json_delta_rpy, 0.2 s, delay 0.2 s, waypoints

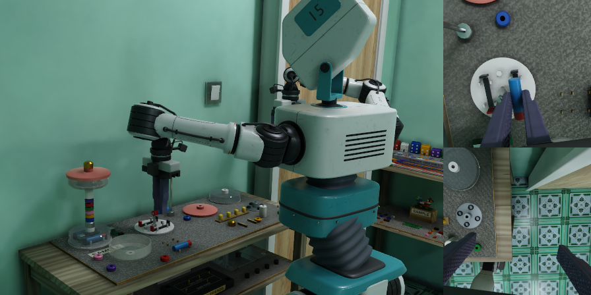R 490 -260 247, 0 0 -100, 0 -100 0, 128. L 469 310 83, 0 0 -100, -97 -23 0, 16. Base. Camera -855 1059 621, 78 -58 -21, -59 -81 3

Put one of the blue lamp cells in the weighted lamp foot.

{"right": {"position": {"x": 0.1, "y": 0.2, "z": 0.0}}, "left": {"position": {"x": -1.1, "y": 0.7, "z": -35.6}, "rotation": {"roll": -0.1, "pitch": 0.1, "yaw": -0.4}, "grip": 0.00}, "base": {"forward": -0.5, "left": 0.0, "turn_left": 0.0}}
